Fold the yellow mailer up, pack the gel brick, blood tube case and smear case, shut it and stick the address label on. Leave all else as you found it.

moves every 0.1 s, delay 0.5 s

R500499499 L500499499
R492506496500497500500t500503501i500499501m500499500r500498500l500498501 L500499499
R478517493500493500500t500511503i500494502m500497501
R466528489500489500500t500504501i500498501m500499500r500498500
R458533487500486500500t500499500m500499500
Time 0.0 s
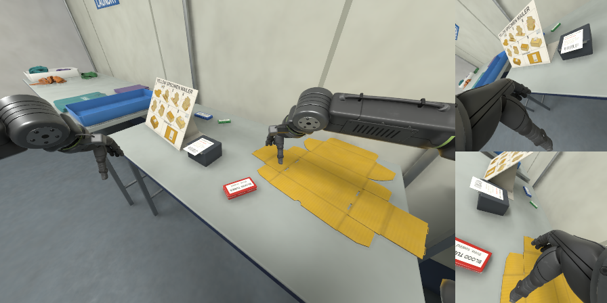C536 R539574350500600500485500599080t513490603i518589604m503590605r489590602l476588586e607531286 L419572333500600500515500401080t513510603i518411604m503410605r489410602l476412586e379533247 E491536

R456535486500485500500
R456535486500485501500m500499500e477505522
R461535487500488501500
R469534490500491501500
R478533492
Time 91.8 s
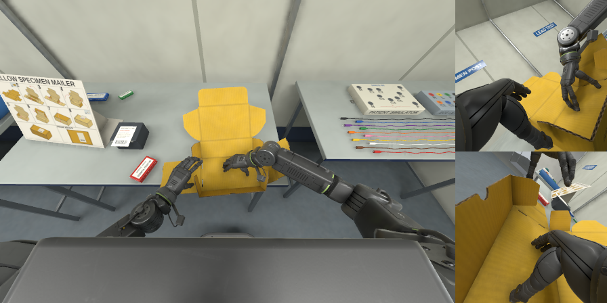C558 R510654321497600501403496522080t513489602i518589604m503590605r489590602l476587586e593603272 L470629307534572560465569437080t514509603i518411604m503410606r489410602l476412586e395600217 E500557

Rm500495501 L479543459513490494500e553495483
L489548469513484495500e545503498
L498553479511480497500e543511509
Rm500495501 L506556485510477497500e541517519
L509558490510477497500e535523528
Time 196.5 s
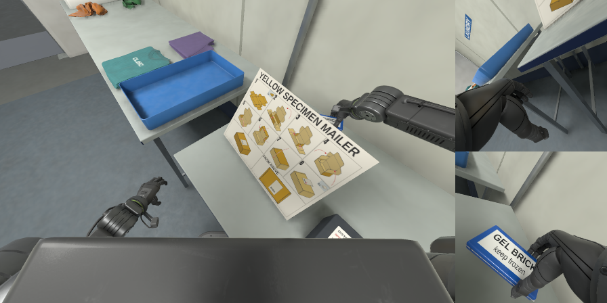C558 R602607353501600508529492595054t513494604i517561606m503560605r490559602l477557592e626549261 L436649296503598521486521403062t513498604i518424605m503423605r490423602l477421590e397593200 E500557

R505493491502484500500
hold
Rt498518503r500497500
R500499499
hold
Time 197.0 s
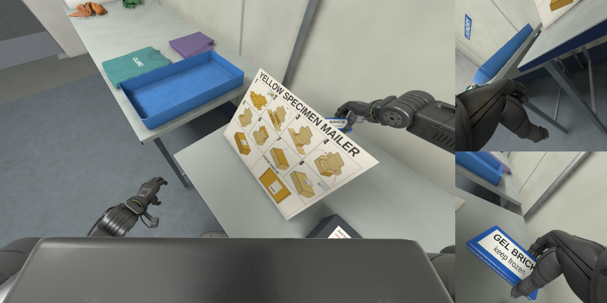C558 R605605349499599512497488599054t513494604i517561606m503560605r490559602l477557592e628549251 L436649296503598521486521403062t513498604i518424605m503423605r490423602l477421590e397593200 E500557

hold
R499498499 L499498499
R499494499e500494500 L499494499e500495500
R499487499e500488500 L499488499e500489500
R500479499e500481500 L499481499e501481500
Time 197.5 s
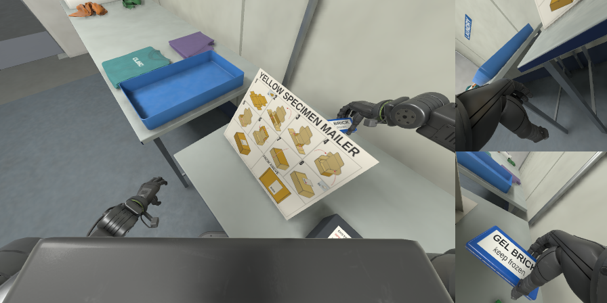C558 R606604347498599513487486598055t512493604i517560606m503560605r489560603l477557592e629549248 L436649296503598521486521403062t513498604i518424605m503423605r490423602l477421590e397593200 E500557

R500473499e500475499 L499474499e500475500
R500467499t500519503i500490498m500496499e500472499 L500468499e499471500
R499466499e500471499 L500467499e498470500
R499467499e500472499 L500469499e499471500
R499470499e500472499 L499471499e500472500
R499470499e500472499 L499472499e500472500
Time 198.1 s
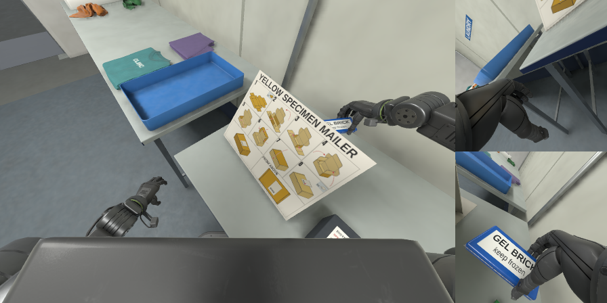C558 R606603347498599513487486598055t512493604i517560606m503560605r489560603l477557592e629549248 L436649296503598521486521403062t513498604i518424605m503423605r490423602l477421590e397593200 E500557

R499470499e500472499 L499471499e500472500
R499471499e500472499 L500472499e500472500
R499471499e500472500 L500472499e500472500
R499471499e500472500 L500472499e500472500
R499472499e500472500 L499473499e500472500
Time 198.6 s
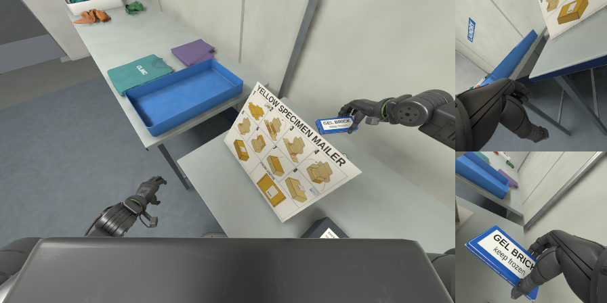C558 R606602347498599513487487598055t512493604i517561606m503561605r489560603l477557592e629549248 L436648296503598521486521403062t513498604i518424605m503423605r490423602l477421590e396593200 E500557

R499472499e500472500 L499473499e500472500
R499471498e500472499 L499472499e500472500
R499471499t501518502e500472499 L499472499e500472500
R500471499e500472499 L499472499e500473500
R500472499e500473500 L500474499e500474500
